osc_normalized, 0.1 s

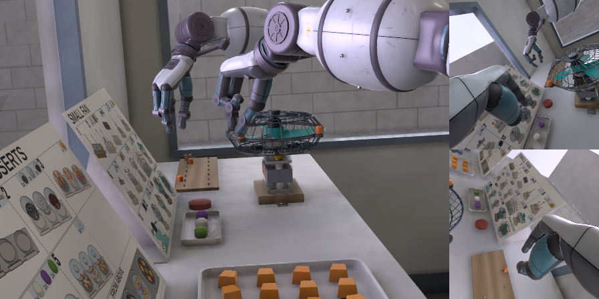R 906 -211 157, -1 0 -100, 61 79 -1, 11, tips 21 36 153, 23 81 155, 8 54 92. L 744 144 207, 24 -26 -94, -62 70 -35, 0, tips 21 -44 153, 24 -72 155, 8 -54 93. Base. Camera 707 1263 386, 5 -98 -20, -100 -4 -5

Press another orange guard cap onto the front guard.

[-0.004, 0.002, -0.100, 0.000, 0.000, 0.000, 0.83, 0.000, 0.000, 0.000, 0.000, 0.000, 0.000, 0.000, 0.000, 0.000, 0.000, 0.000, 0.000, 0.000, 0.000, 0.000, 1.00, 0.000, 0.000, 0.000, 0.000, 0.000, 0.000, 0.000, 0.000, 0.000, 0.000, 0.000, 0.000]
